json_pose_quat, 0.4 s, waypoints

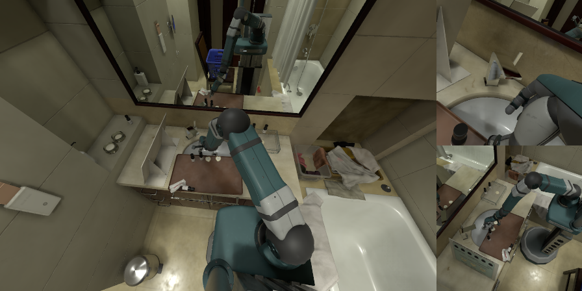R 546 386 934, -7 34 -94, 98 19 0, 24, tips 15 19 125, 15 75 126, 6 43 74. Base. Head 8 55. Camera 12 183 1755, 57 8 -82, 14 -99 0
{"arm": {"position": [0.546, 0.386, 0.934], "rotation": [0.134, -0.625, -0.761, -0.110], "gripper": 0.024, "thumb": [0.015, 0.019, 0.125], "index": [0.015, 0.075, 0.126], "middle": [0.006, 0.043, 0.074]}, "base": [0.000, 0.000, 0.000], "head": [0.140, 0.959]}

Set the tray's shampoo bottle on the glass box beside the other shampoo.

{"arm": {"position": [0.531, 0.428, 0.898], "rotation": [0.139, -0.599, -0.782, -0.105], "index": [0.015, 0.075, 0.125], "middle": [0.006, 0.043, 0.075]}, "head": [0.140, 0.957]}
